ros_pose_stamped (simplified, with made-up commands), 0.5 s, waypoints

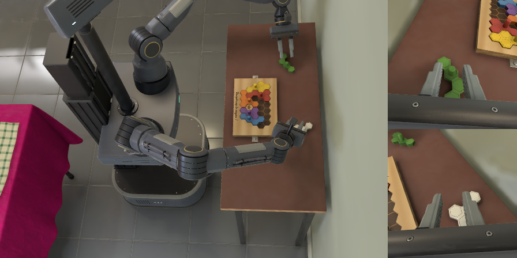R 656 -102 825, 35 76 -56, 91 -42 0, 30. L 627 213 813, 11 -82 -57, -99 -13 0, 30. Base. Camera 519 -868 2386, -14 42 -89, 99 7 -13
right_pose: {position: {x: 0.6564, y: -0.1019, z: 0.8248}, orientation: {x: -0.744, y: -0.474, z: -0.396, w: 0.255}}
right_gripper: {position: 0.0297}
left_pose: {position: {x: 0.6271, y: 0.2133, z: 0.8133}, orientation: {x: 0.666, y: -0.583, z: 0.350, w: 0.305}}
left_gripper: {position: 0.0297}
base: {forward: 0.0000, left: 0.0000, turn_left: 0.000}

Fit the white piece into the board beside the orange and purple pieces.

right_pose: {position: {x: 0.6761, y: -0.1229, z: 0.8145}, orientation: {x: -0.757, y: -0.452, z: -0.406, w: 0.240}}
left_pose: {position: {x: 0.6272, y: 0.2133, z: 0.8132}, orientation: {x: 0.666, y: -0.583, z: 0.350, w: 0.305}}
